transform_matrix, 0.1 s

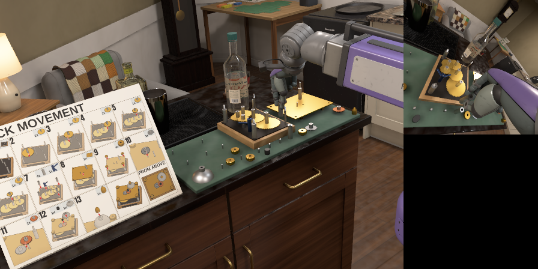R 606 239 130, -1 -1 -100, 100 -7 -1, 6, tips 15 38 122, 23 59 122, 6 58 123, -8 29 68, -17 31 60. Base. Camera -412 626 599, 88 -13 -45, -21 -97 -12
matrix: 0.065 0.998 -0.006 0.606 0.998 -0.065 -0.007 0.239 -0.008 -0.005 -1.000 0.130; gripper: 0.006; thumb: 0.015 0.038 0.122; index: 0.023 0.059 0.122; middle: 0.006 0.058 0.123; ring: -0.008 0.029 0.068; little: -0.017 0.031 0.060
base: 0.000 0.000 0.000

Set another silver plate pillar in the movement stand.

matrix: -0.109 0.994 0.004 0.623 0.994 0.109 0.000 0.228 0.000 0.004 -1.000 0.145; gripper: 0.000; thumb: 0.015 0.045 0.119; index: 0.023 0.055 0.121; middle: 0.006 0.054 0.121; ring: -0.009 0.029 0.065; little: -0.016 0.031 0.059
